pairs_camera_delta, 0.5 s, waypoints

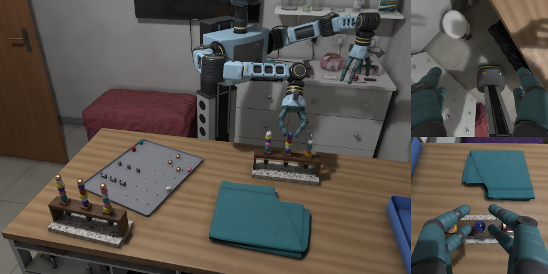R 307 -18 1211, -13 98 -16, -98 -10 17, 27, tips 19 -21 131, 19 21 131, -19 22 131, -19 -22 131. L 626 -256 1415, 0 85 52, -78 33 -53, 112, tips 19 66 131, 19 -66 131, -19 -66 131, -19 66 131. Base. Camera 1657, 0 -85 -52

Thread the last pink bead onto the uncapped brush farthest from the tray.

R: position x=-70 y=-39 z=+46 rotation rx=+6.3 ry=-14.6 rz=-5.5 grip=+1 thumb thumb_x=+0 thumb_y=+0 thumb_z=+0 index index_x=+0 index_y=+1 index_z=+0 middle middle_x=+0 middle_y=+0 middle_z=+0 ring ring_x=+0 ring_y=+0 ring_z=+0 | L: position x=+0 y=+0 z=+0 rotation rx=+0.0 ry=+0.1 rz=+0.0 | base forward=+0 left=+0 turn_left=+0.0
